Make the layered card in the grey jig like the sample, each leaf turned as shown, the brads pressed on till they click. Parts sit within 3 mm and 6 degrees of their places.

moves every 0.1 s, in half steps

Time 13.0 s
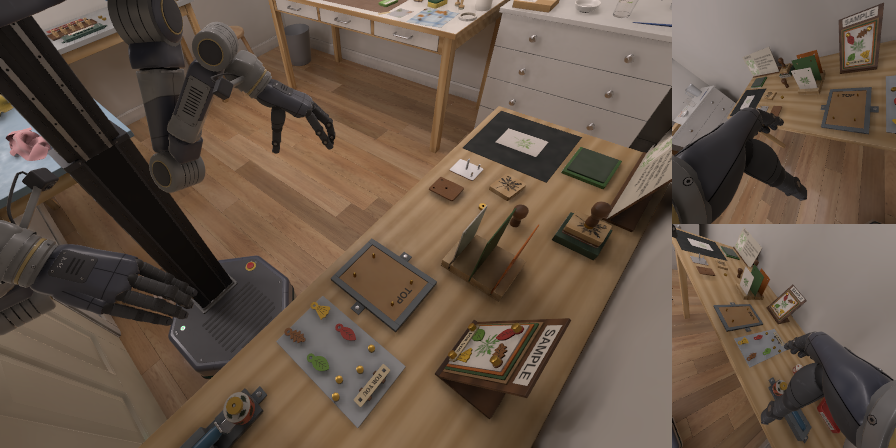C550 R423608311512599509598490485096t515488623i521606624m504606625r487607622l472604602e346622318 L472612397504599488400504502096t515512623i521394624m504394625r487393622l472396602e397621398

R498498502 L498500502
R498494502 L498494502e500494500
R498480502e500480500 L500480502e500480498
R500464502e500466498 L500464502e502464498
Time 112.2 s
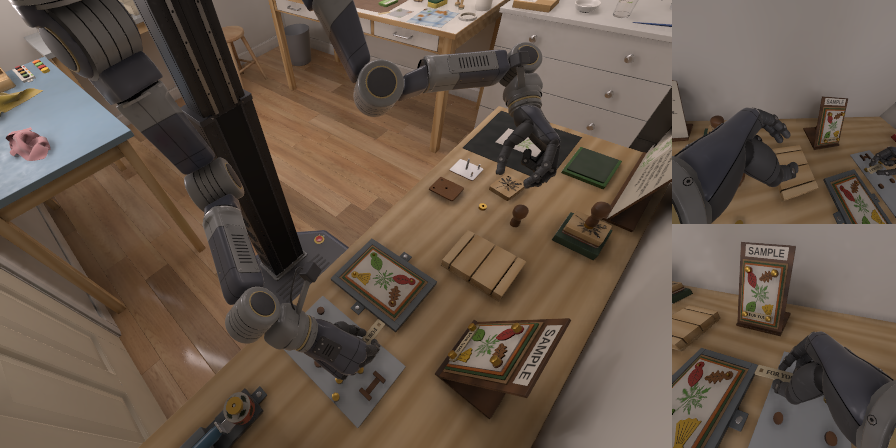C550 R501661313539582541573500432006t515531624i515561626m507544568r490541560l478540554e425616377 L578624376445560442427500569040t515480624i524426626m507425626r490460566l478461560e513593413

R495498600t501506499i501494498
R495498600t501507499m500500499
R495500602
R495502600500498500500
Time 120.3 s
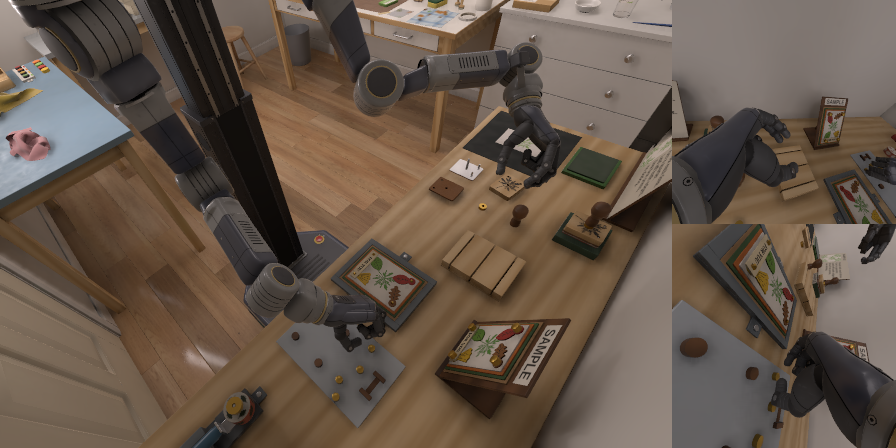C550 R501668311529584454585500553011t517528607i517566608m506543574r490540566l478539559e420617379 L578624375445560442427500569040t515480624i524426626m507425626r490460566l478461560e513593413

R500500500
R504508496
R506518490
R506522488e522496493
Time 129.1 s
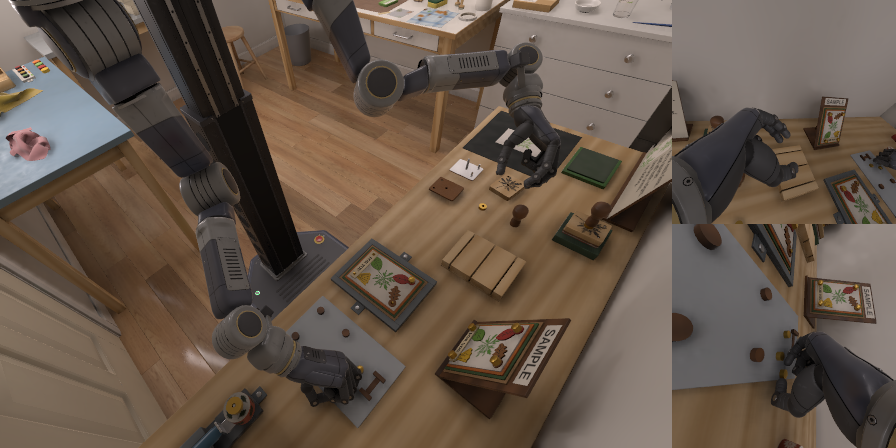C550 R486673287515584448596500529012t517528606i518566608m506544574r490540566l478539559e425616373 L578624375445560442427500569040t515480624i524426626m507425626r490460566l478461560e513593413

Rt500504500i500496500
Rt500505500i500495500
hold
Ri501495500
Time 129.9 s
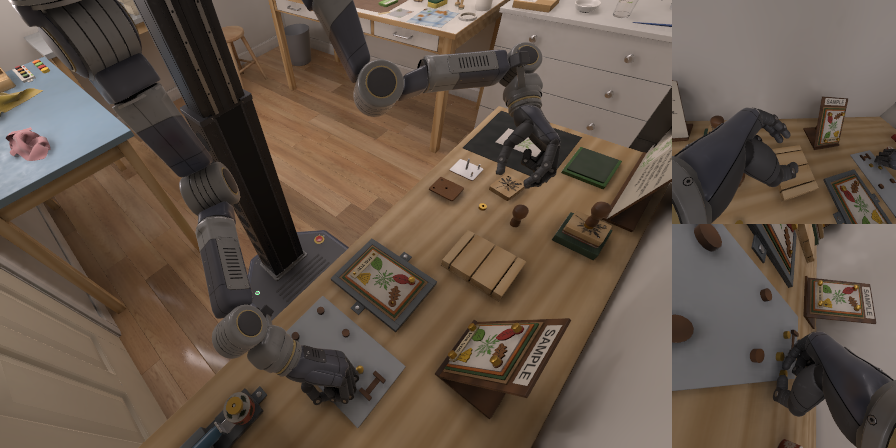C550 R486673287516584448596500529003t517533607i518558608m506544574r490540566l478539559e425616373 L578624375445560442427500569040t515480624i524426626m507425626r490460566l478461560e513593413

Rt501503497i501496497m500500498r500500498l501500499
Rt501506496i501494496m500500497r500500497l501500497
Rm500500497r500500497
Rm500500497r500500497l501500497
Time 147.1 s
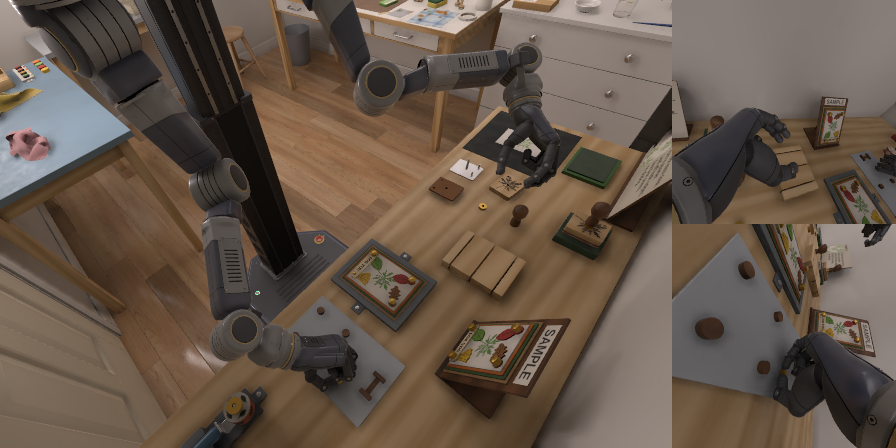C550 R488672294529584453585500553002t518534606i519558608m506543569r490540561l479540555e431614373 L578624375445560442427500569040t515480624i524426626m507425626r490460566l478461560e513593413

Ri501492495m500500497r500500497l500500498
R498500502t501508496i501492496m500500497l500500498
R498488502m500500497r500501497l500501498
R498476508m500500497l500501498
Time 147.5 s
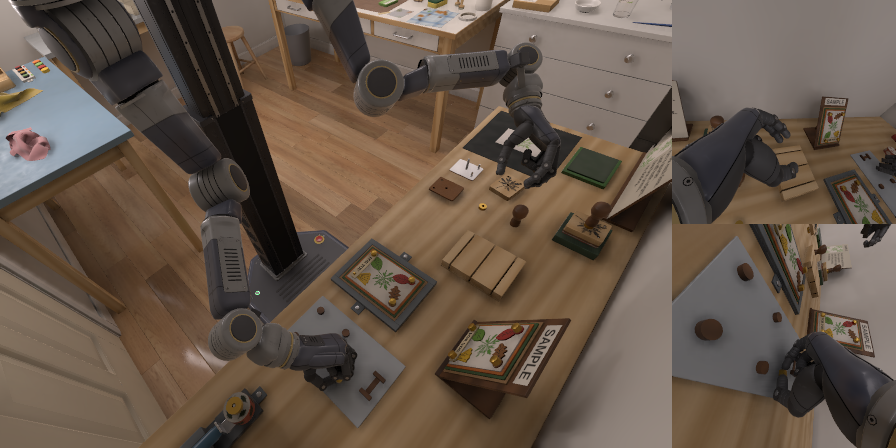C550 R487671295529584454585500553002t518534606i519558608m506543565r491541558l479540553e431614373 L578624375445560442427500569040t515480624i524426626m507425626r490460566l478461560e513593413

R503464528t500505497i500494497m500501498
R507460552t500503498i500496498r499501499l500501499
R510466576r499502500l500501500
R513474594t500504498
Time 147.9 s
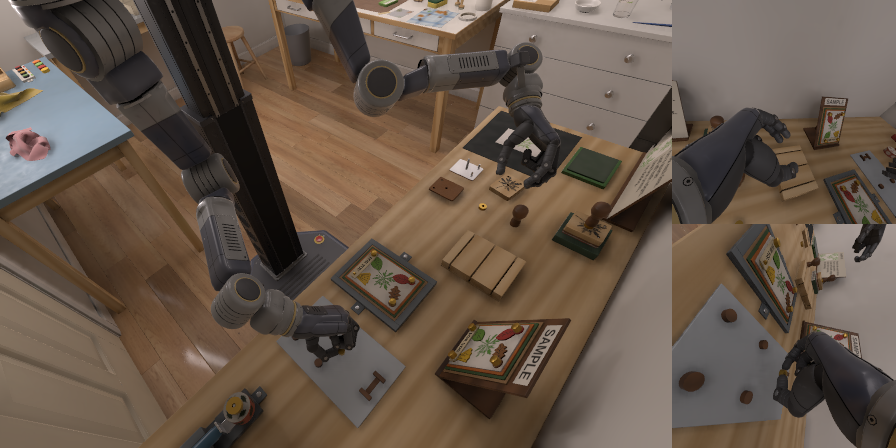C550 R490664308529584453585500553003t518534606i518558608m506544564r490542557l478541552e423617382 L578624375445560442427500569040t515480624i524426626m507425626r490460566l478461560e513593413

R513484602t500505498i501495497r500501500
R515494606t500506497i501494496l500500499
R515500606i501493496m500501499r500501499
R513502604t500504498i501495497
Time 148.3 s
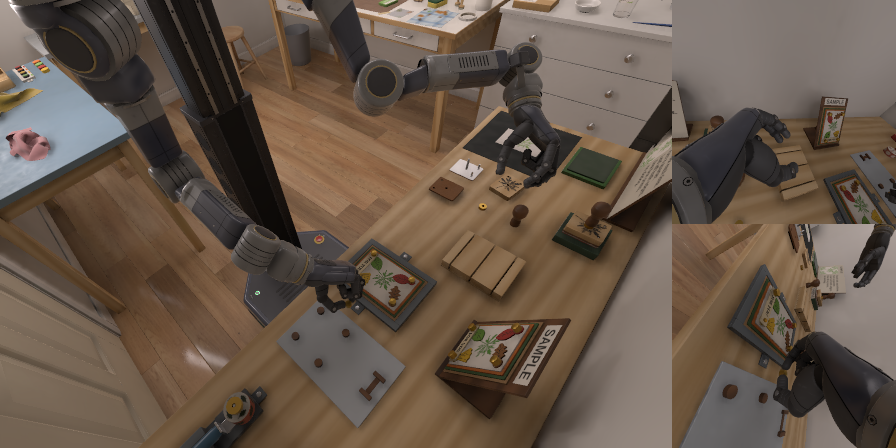C550 R493662331529584453585500553003t518534606i518558608m506545563r490543556l478541551e401619388 L578624375445560442427500569040t515480624i524426626m507425626r490460566l478461560e513593413

R513506600t500503499i501496498
R513512590m500500501r500499501l501500501
R508512566m500499502
R505510540t500503498
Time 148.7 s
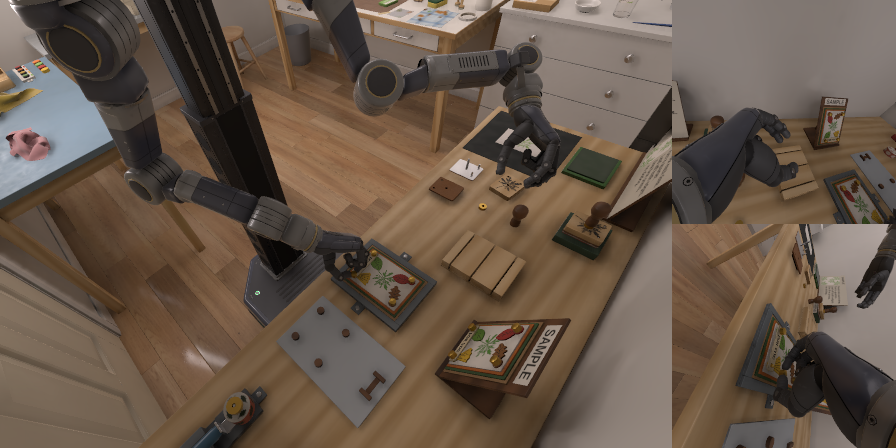C550 R496665348529584453585500553003t517533607i519558608m506545564r490542557l479541552e390617386 L578624375445560442427500569040t515480624i524426626m507425626r490460566l478461560e513593413

R501508522
R500504510
hold
hold
hold
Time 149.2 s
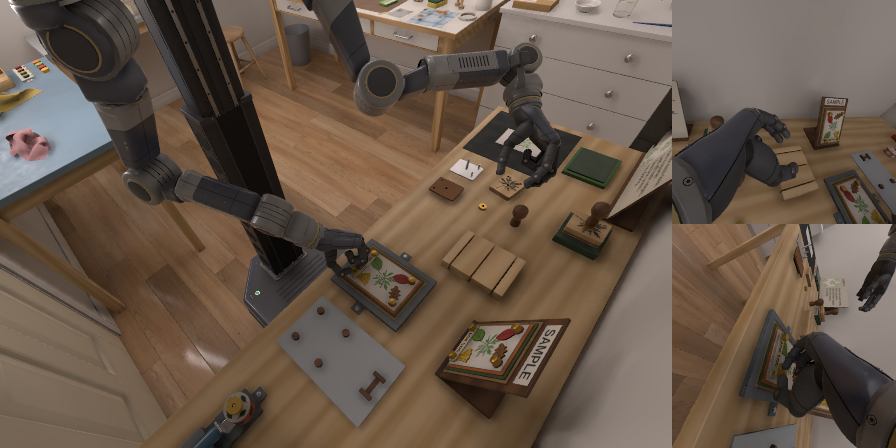C550 R497666350529584454585500553003t517533606i519558608m506544565r490542557l479541552e389617386 L578624375445560442427500569040t515480624i524426626m507425626r490460566l478461560e513593413

R496502502498500498500
R494504502
R494506502500500498500
R496506502
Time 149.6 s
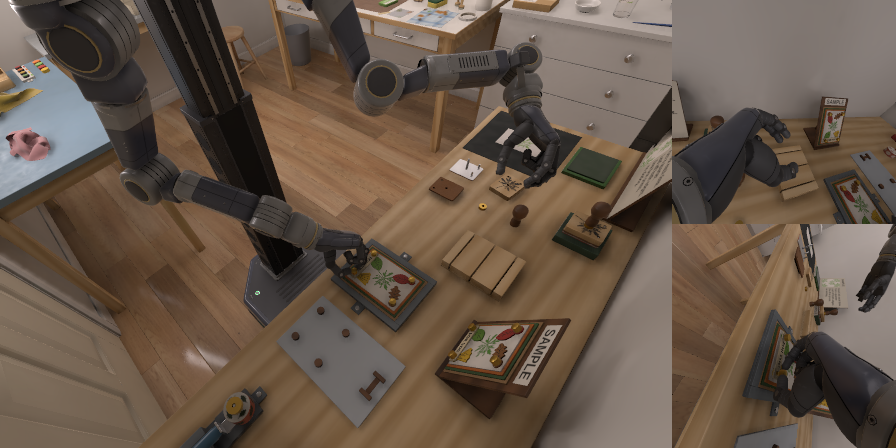C550 R496667350530583453585499553003t517533606i519558608m506544565r490542557l479541552e388616386 L578624375445560442427500569040t515480624i524426626m507425626r490460566l478461560e513593413

R498506500
R498504500
R498502500
Rt500502499i500497498l500500501
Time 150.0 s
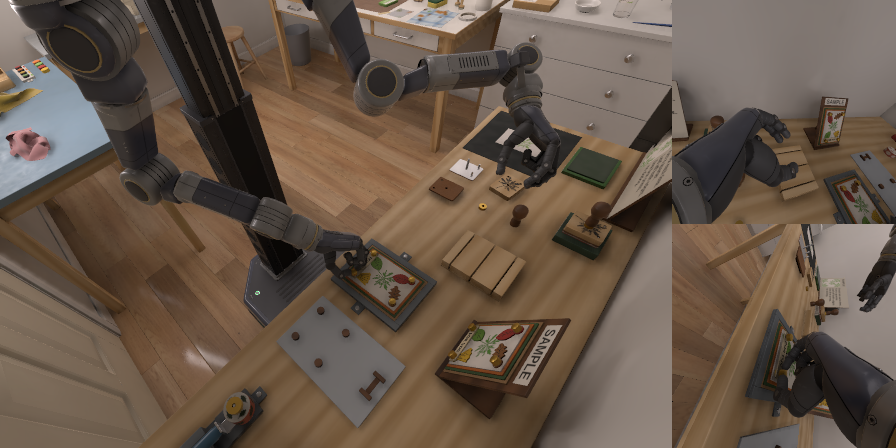C550 R496668350530583453585499553003t517533606i519558608m506544565r490542557l479541552e388616386 L578624375445560442427500569040t515480624i524426626m507425626r490460566l478461560e513593413

R498500502t500501500i500499500l500500501
Rt500499500i500501500l500500499
Rt500498500i500502500l500500499
Rt500496500i500504500
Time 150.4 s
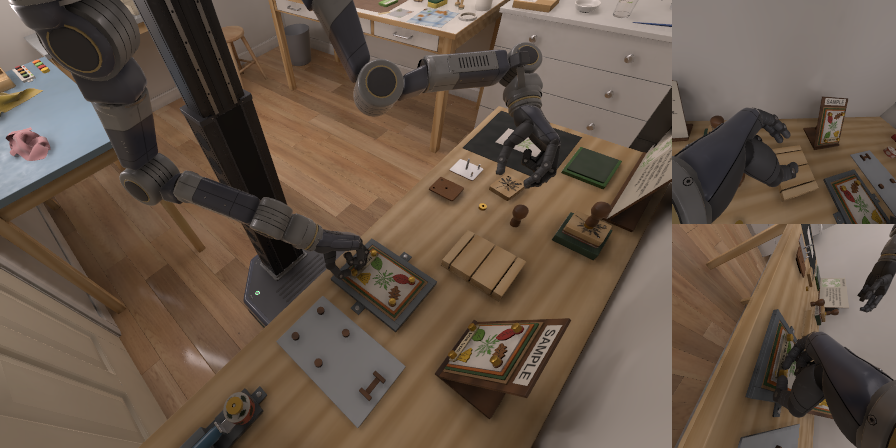C550 R496668350530583453585499553005t517532607i518559608m506544565r490542557l478541552e388616386 L578624375445560442427500569040t515480624i524426626m507425626r490460566l478461560e513593413

Rt500495500i499507500m500499503r500500502l501499502
Rt500497500m500499506r500499504l501498503
Rm500500506l501498505
Rm500500505l500499504
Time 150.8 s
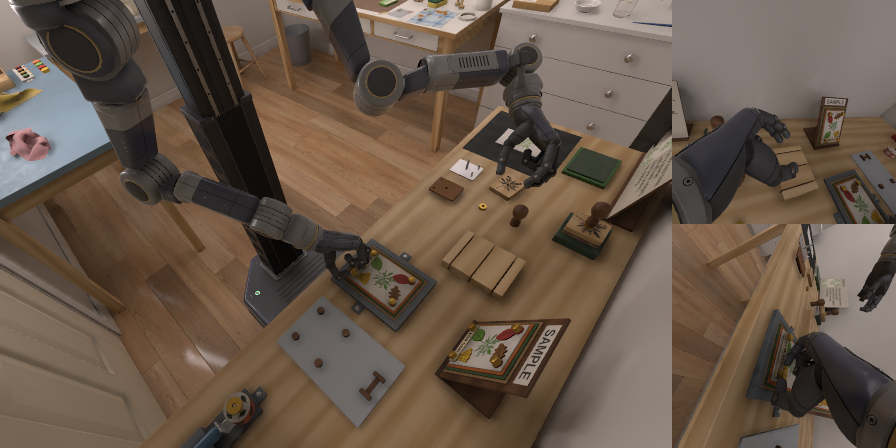C550 R496668350530583453585499553012t517528607i517566608m506543571r490541561l479539556e388616386 L578624375445560442427500569040t515480624i524426626m507425626r490460566l478461560e513593413

Rt500501500i500500499m500500504r500500502l500500503
Rr500500502l500500503
Rr500500502
Rr500500502
R498496500r500500502
R498482500502502498500
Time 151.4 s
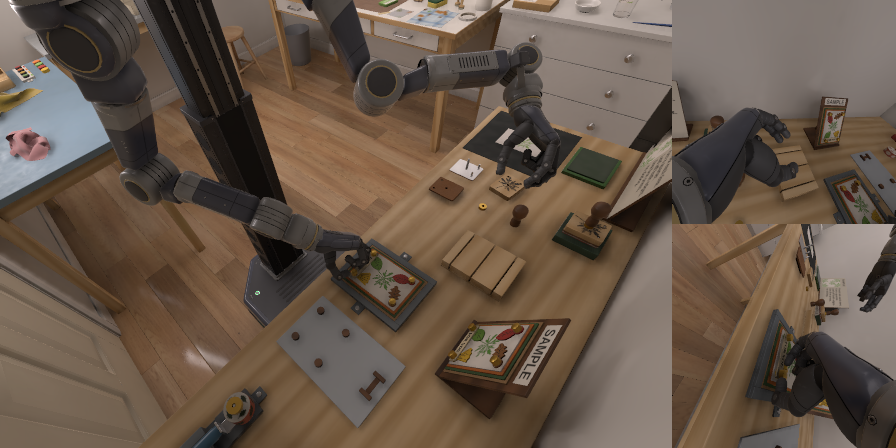C550 R496668350530583453585499553011t517529607i518566607m506543574r490541565l478539559e388616386 L578624375445560442427500569040t515480624i524426626m507425626r490460566l478461560e513593413

R498468500510508496500r500499501
R496466498528520487500r500499501
R494472498545532477500
R492476496555540472500e474492501
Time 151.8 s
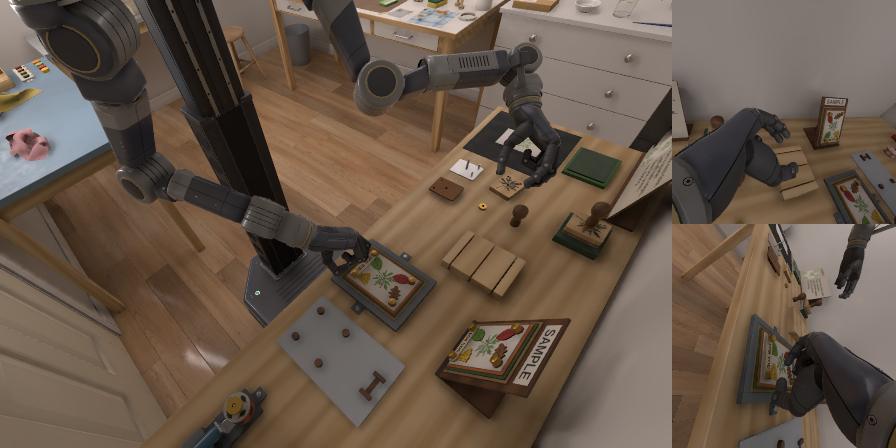C550 R496661350533588466591481538010t517529607i518566607m506543574r490540566l479539559e385616387 L578624375445560442427500569040t515480624i524426626m507425626r490460566l478461560e513593413

R492476494557544470500
R492476496555542470500
R492480496551540475500
R494486498539530481500
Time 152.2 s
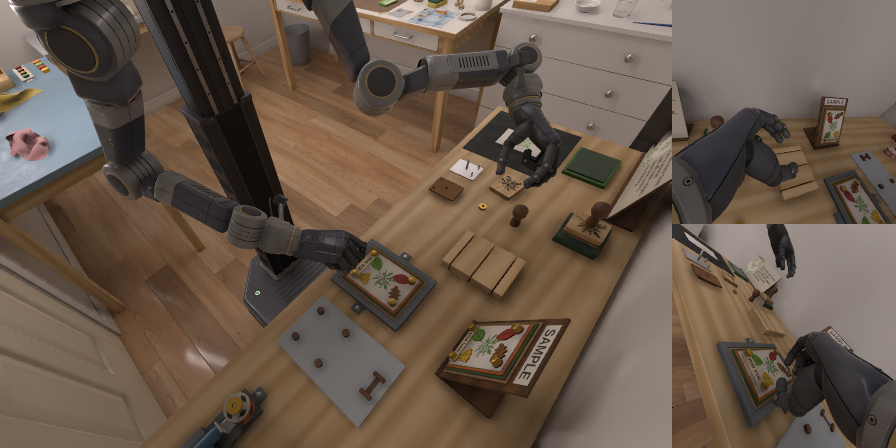C550 R494656350545589491589454494010t517529607i518566607m506543574r490540566l479539559e379613388 L578624375445560442427500569040t515480624i524426626m507425626r490460566l478461560e513593413

R496490500526518487500
R496494500512508494500
hold
hold
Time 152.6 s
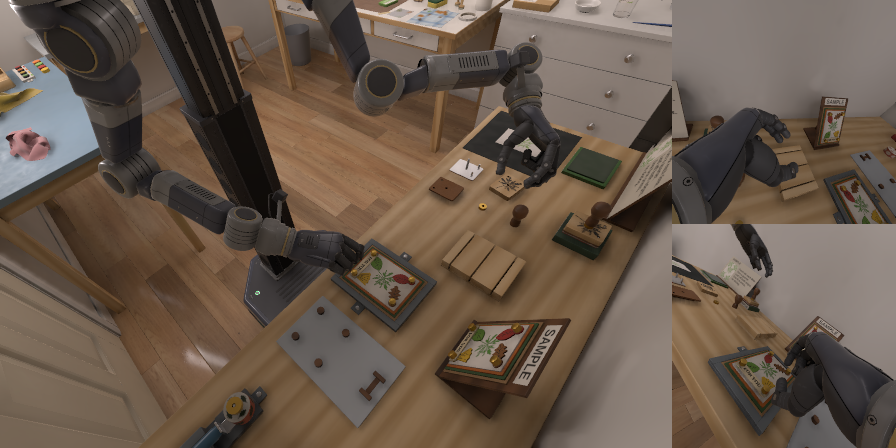C550 R494655350550586498584450481010t517529607i518566607m506543574r490540566l479539559e377613388 L578624375445560442427500569040t515480624i524426626m507425626r490460566l478461560e513593413

hold
Rt504501501i499503502m500500502
Rt525514502i498515509m499500514r500499505l500500501
Rt542531495i500548507m498528545r498509535l500499513
Rt542547482i507566492m497581544r493551553l493522540
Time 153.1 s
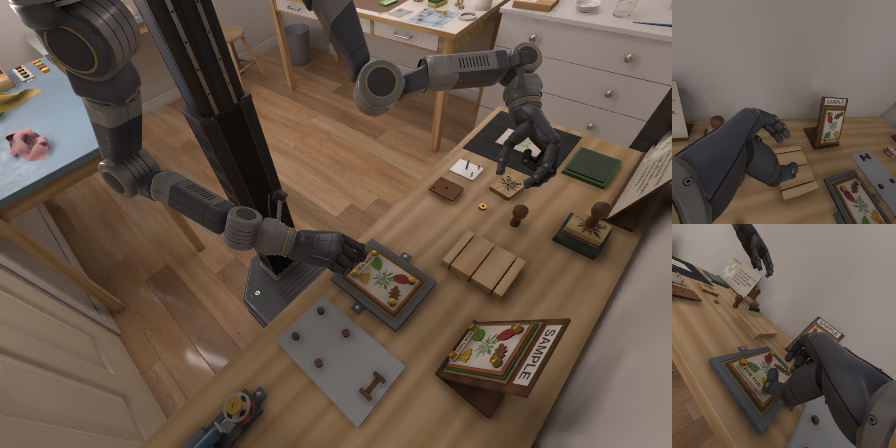C550 R494655350550586498585450481010t543542609i515587618m505546596r490539578l479538563e377613388 L578624375445560442427500569040t515480624i524426626m507425626r490460566l478461560e513593413

Rt520554470i509551484m499600513r493595529l482565536
Rt495547469i508524486m500573485r495587498l481577512
Rt487528481i505509492l488557485
Rt493510492i501501500m501506495r500512491l497522486
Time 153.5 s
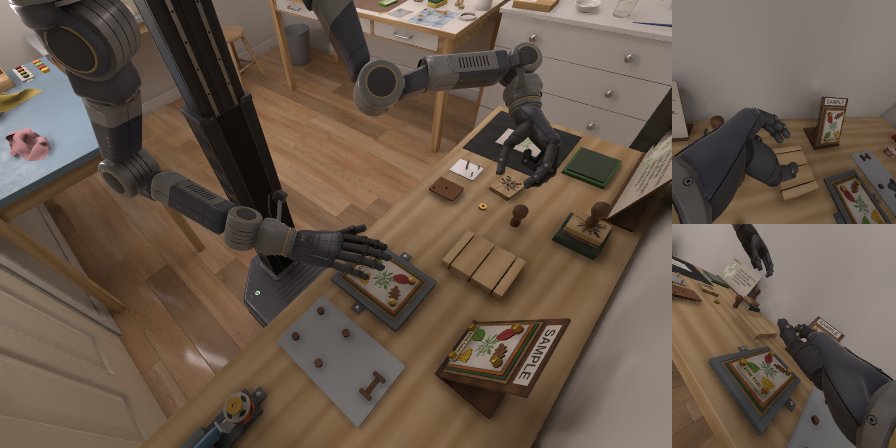C550 R494655350550586498585450481026t561601574i525639601m504646609r483636606l460614594e377613388 L578624375445560442427500569040t515480624i524426626m507425626r490460566l478461560e513593413

Rt498494506i494479517m500479513r500494504
Rt495478514i491446528m500431514r502454517l501484510
Rt484464513i493421520m501405480r506414495l511441512
Rt472456503i497437507m502428453r507418457l517424482
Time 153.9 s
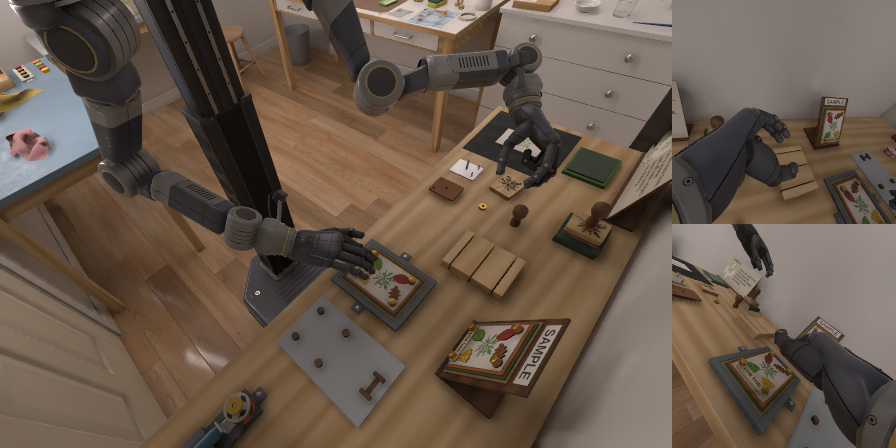C550 R494655350550586498585450481000t551583587i517587628m504574619r486585619l464594602e377613388 L578624375445560442427500569040t515480624i524426626m507425626r490460566l478461560e513593413

Rt473464495i500467498m502470456r504455451l513444459
Rt482478494l510480466
Rt491490497i500496499m500499494l503498487
Rt497497498i500497499r500500494l501500495
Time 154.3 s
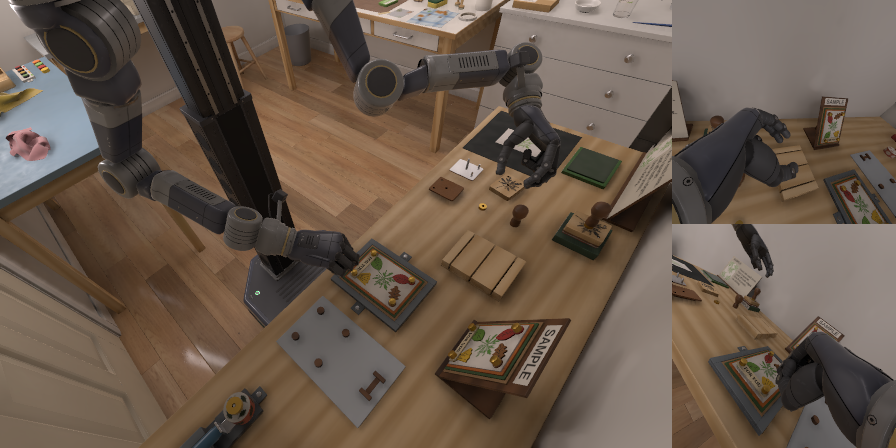C550 R494655350550586498585450481000t524547582i516554626m506544575r490540571l478538564e377613388 L578624375445560442427500569040t515480624i524426626m507425626r490460566l478461560e513593413

R500508502t497497498i500497499m500500499
R498522502t498498499i501496499r500500497
R498532500t499499499
R498534500t499500500
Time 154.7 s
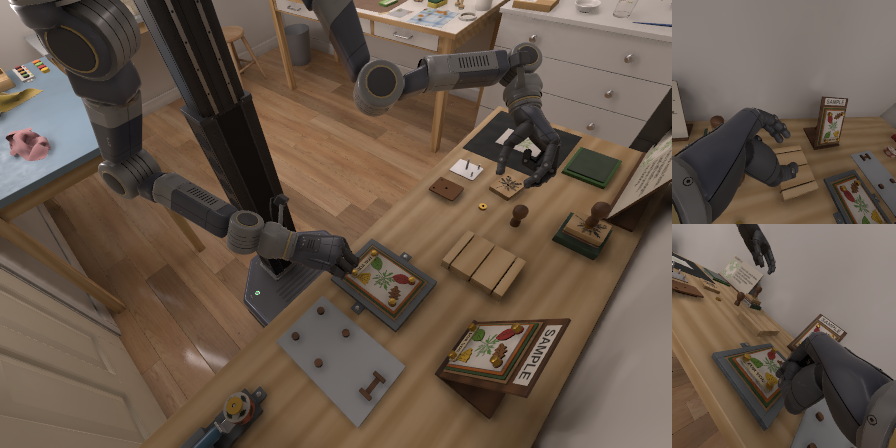C550 R494660350550586498585450481000t522544581i517548625m506544575r490540566l478538560e378613388 L578624375445560442427500569040t515480624i524426626m507425626r490460566l478461560e513593413

R498530502
R498526502
R498524502
R496528502
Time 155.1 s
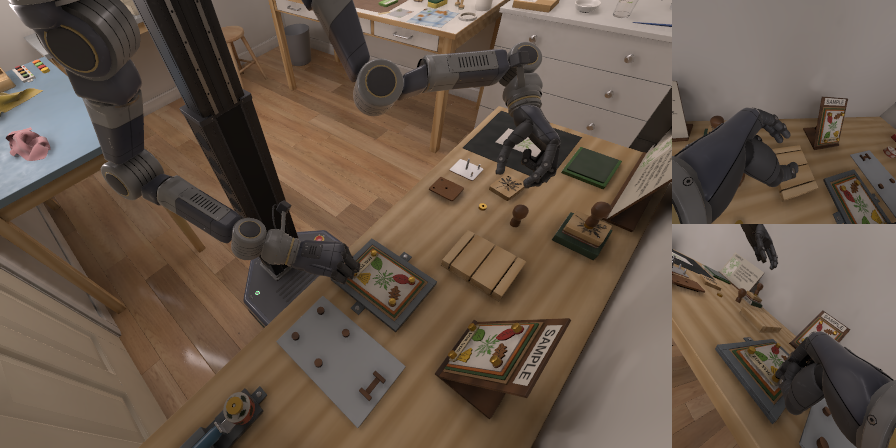C550 R494664350552586497584449481000t521544581i517548625m506544575r490540566l478538560e379613388 L578624376445560442427500569040t515480624i524426626m507425626r490460566l478461560e513593413

R496532500500500502500
R498530500i500499500
hold
Ri500498499
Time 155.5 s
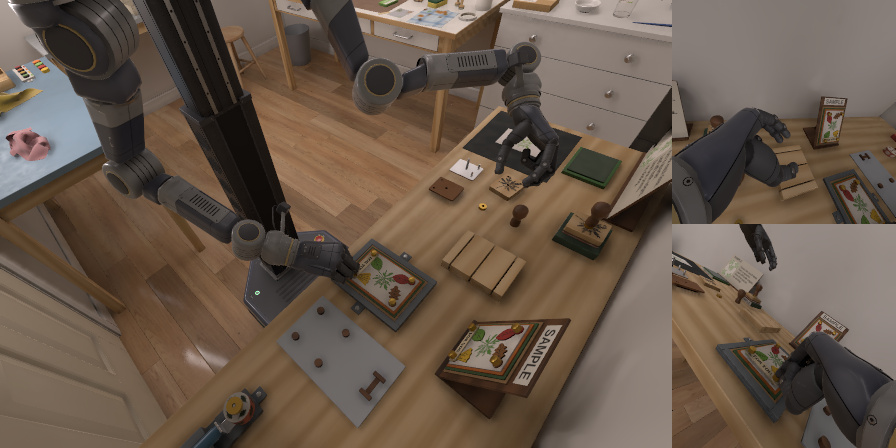C550 R494664351553585497583448481000t521544581i517549625m506544575r490540566l478538560e380613388 L578624376445560442427500569040t515480624i524426626m507425626r490460566l478461560e513593414

hold
hold
hold
R496516500
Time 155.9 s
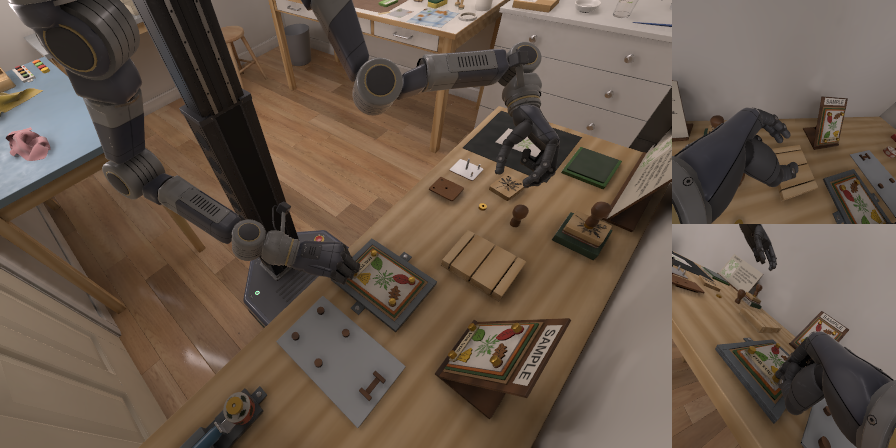C550 R494664350553585497583448481000t521544581i517547624m506544575r490540566l478538560e380614388 L578624376445560442427500569040t515480624i524426626m507425626r490460566l478461560e513593414

R496500500
R500480502
R506464508
R525466533i500501500
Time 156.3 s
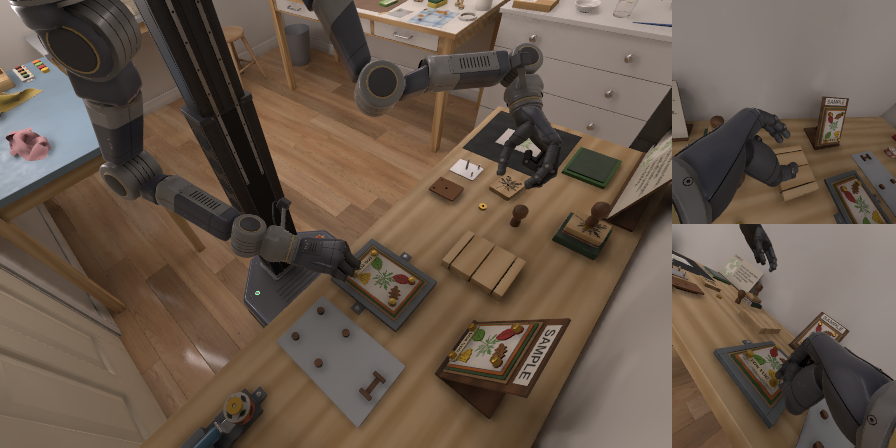C550 R495660351551586498584450481000t521544581i518545624m506544575r490540566l478538560e378613387 L579624375445560442427500569040t515480624i524426626m507425626r490460566l478461560e513593413

R544484557i500501500
R550498559
R541510545i500501500
R521520525i499503501
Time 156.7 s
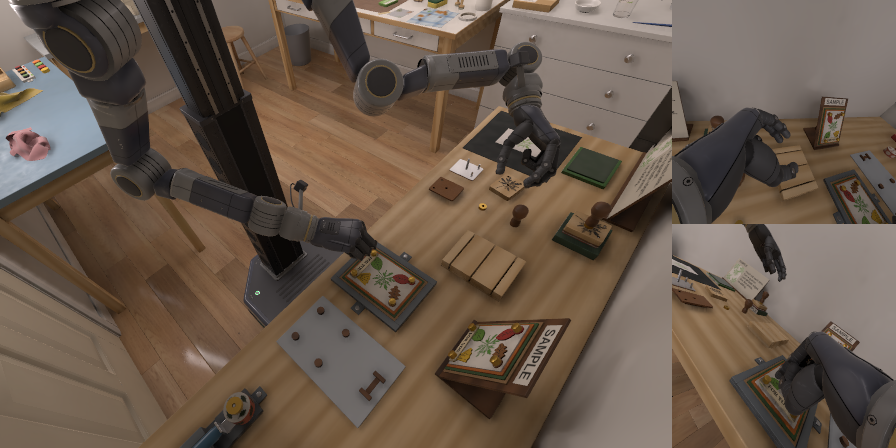C550 R505660362551586497584450481000t521544581i518545623m506544575r490540566l478538560e384615388 L578624376445560442427500569040t515480624i524426626m507425626r490460566l478461560e513593413

R504526508
R498526502i500502501
R498524502
R496526502i500502501
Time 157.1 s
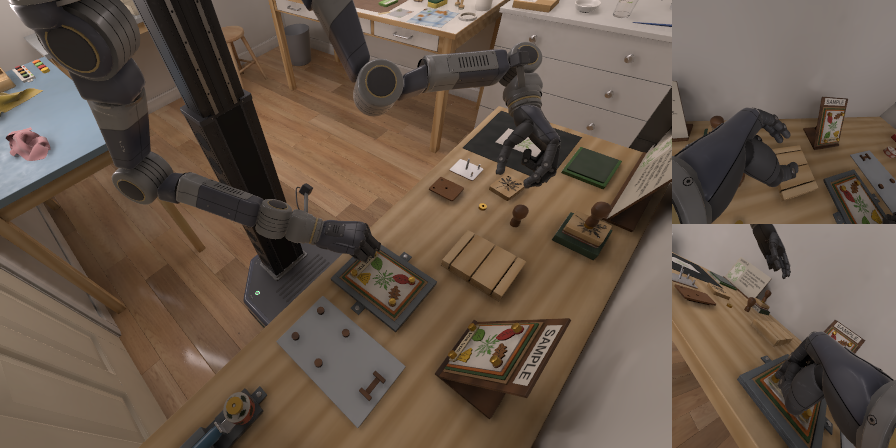C550 R506664363552586497584449480000t521544581i518547624m506544575r490540566l478538560e384615385 L578623375445560442427500569040t515480624i524426626m507425626r490460566l478461560e513593413

R496532502
R498532500i499501500
hold
hold
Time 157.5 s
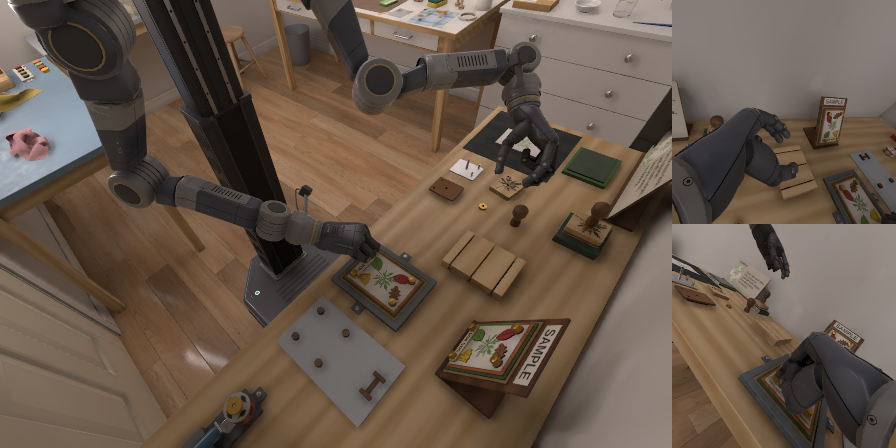C550 R506664363553585498583448480000t521544581i517548624m506544575r490540566l478538560e384615382 L578623376445560442427501569040t515480624i524426626m507425626r490460566l478461560e513593414

Ri499502501
hold
hold
hold
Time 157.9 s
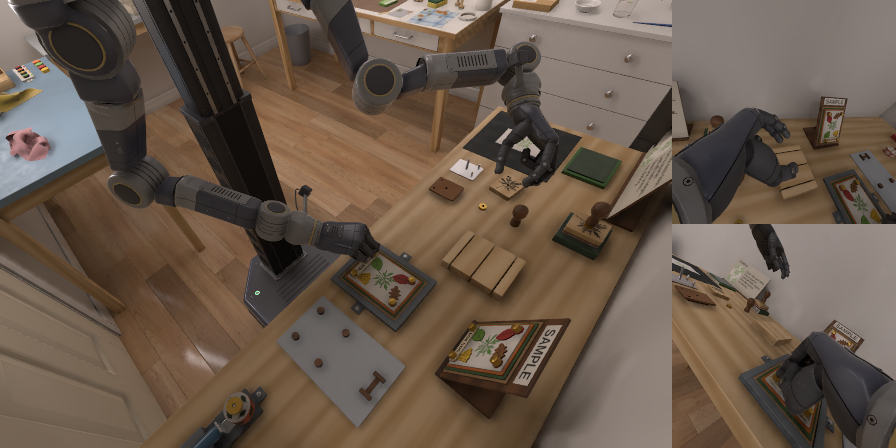C550 R506664363553585498583448480000t521544581i517549625m506544575r490540566l478538560e384615382 L578623376445560442427501569040t515480624i524426626m507425626r490460566l478461560e513593414

R498516502i500499500
R498500502
R504480500
R508464496i500499500
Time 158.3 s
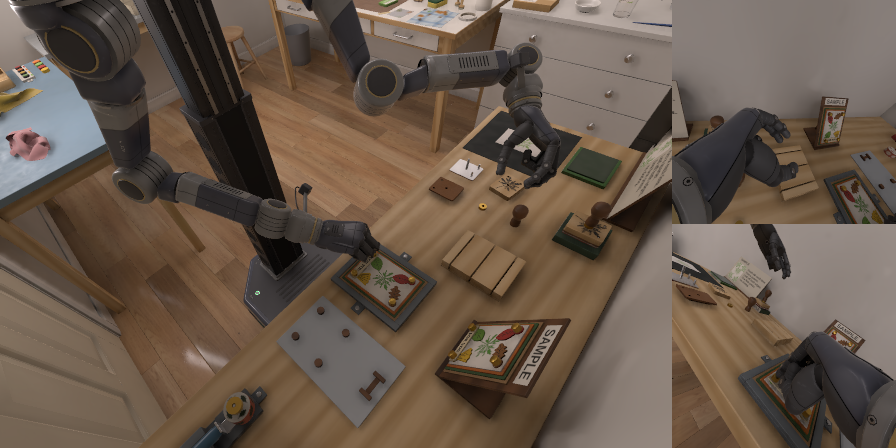C550 R506663363551586498584450481000t521544581i517548625m506544575r490540566l478538560e384615387 L578624375445560442427500569040t515480624i524426626m507425626r490460566l478461560e513593413

R527468475
R549484453
R564496440
R568502438
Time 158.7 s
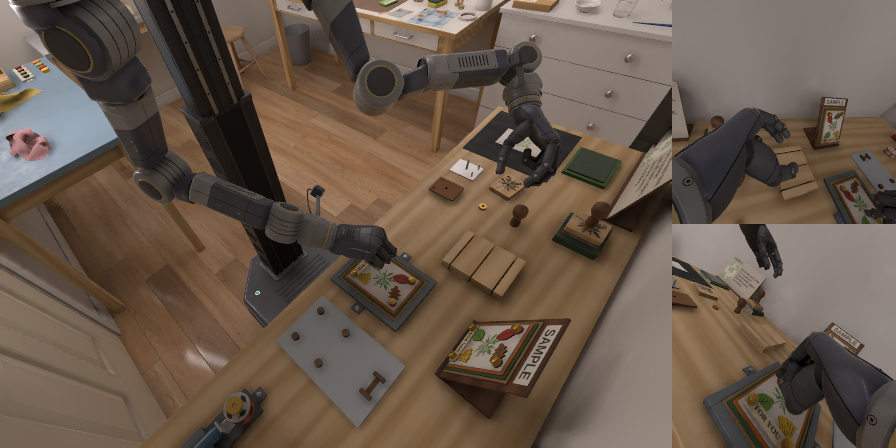C550 R516659353551586498584450481000t521544581i517548625m506544575r490540566l478538560e397618387 L578624375445560442427500569040t515480624i524426626m507425626r490460566l478461560e513593413

R557508448
R539512461
R517520479
R502526494
